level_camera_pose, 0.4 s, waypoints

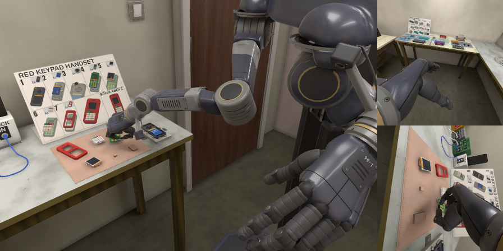R -260 541 868, -6 87 49, -100 -2 -8, 5, tips 18 32 107, 19 60 109, 6 44 67, -10 40 60, -21 40 54. L 92 265 258, -64 72 27, 44 5 90, 96, tips 15 12 123, 21 -106 124, 4 -106 125, -13 -107 122, -28 -104 102. Base. Camera 1401, -1 49 87, 100 1 0
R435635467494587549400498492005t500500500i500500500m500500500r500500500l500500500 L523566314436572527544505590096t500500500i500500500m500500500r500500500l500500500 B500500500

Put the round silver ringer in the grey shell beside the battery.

R448634486495587549400499492001t500502499i501496498 L523566315
